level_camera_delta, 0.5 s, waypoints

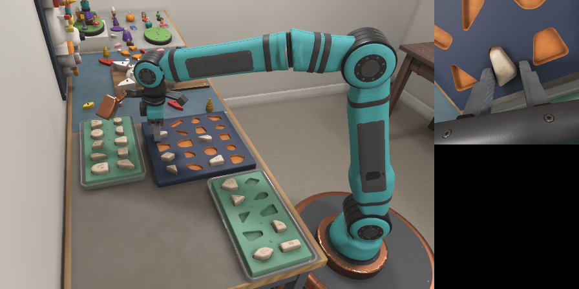R -155 637 816, 0 100 0, 15 0 -99, 33. Base. Camera 673, 4 64 77, 100 -6 0

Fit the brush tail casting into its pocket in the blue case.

R527458462500498500499 B500500500
